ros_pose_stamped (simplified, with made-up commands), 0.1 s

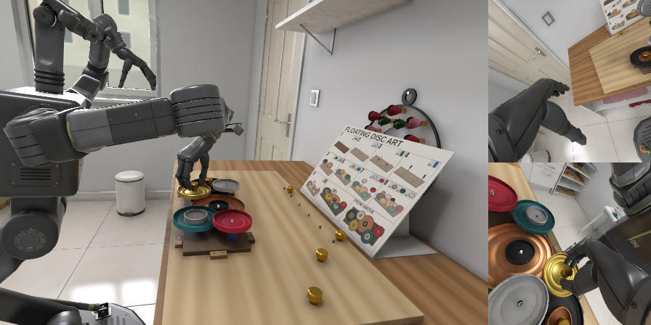R 384 -167 85, 0 1 -100, -94 -34 -1, 30, tips 15 24 124, 24 69 126, 6 69 126, -10 40 66, -21 39 59. L 281 249 347, 0 0 -100, -100 0 0, 96, tips 15 12 123, 21 -106 124, 4 -106 125, -13 -107 122, -28 -104 102. Base. Camera 158 -883 372, 46 84 -27, 89 -46 7
right_pose: {position: {x: 0.3842, y: -0.1675, z: 0.0855}, orientation: {x: -0.818, y: 0.575, z: 0.002, w: 0.005}}
right_gripper: {position: 0.0296}
right_thumb: {thumb_x: 0.0153, thumb_y: 0.0244, thumb_z: 0.1245}
right_index: {index_x: 0.0241, index_y: 0.0692, index_z: 0.1257}
right_middle: {middle_x: 0.0057, middle_y: 0.0689, middle_z: 0.1257}
right_ring: {ring_x: -0.0098, ring_y: 0.0402, ring_z: 0.0660}
right_little: {little_x: -0.0211, little_y: 0.0389, little_z: 0.0594}
left_pose: {position: {x: 0.2813, y: 0.2493, z: 0.3473}, orientation: {x: 0.707, y: -0.707, z: 0.002, w: 0.001}}
left_gripper: {position: 0.0960}
left_thumb: {thumb_x: 0.0151, thumb_y: 0.0120, thumb_z: 0.1231}
left_index: {index_x: 0.0211, index_y: -0.1057, index_z: 0.1242}
left_middle: {middle_x: 0.0040, middle_y: -0.1062, middle_z: 0.1253}
left_ring: {ring_x: -0.0125, ring_y: -0.1069, ring_z: 0.1215}
left_little: {little_x: -0.0281, little_y: -0.1044, little_z: 0.1022}
base: {forward: 0.0000, left: 0.0000, turn_left: 0.000}

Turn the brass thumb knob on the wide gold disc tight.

right_pose: {position: {x: 0.3844, y: -0.1671, z: 0.0837}, orientation: {x: -0.931, y: 0.364, z: -0.001, w: 0.002}}
right_gripper: {position: 0.0295}
right_thumb: {thumb_x: 0.0151, thumb_y: 0.0244, thumb_z: 0.1245}
right_index: {index_x: 0.0241, index_y: 0.0689, index_z: 0.1257}
right_middle: {middle_x: 0.0057, middle_y: 0.0689, middle_z: 0.1258}
right_ring: {ring_x: -0.0099, ring_y: 0.0404, ring_z: 0.0655}
right_little: {little_x: -0.0216, little_y: 0.0388, little_z: 0.0594}
left_pose: {position: {x: 0.2809, y: 0.2500, z: 0.3474}, orientation: {x: 0.707, y: -0.707, z: 0.002, w: 0.001}}
base: {forward: 0.0001, left: 0.0000, turn_left: 0.000}
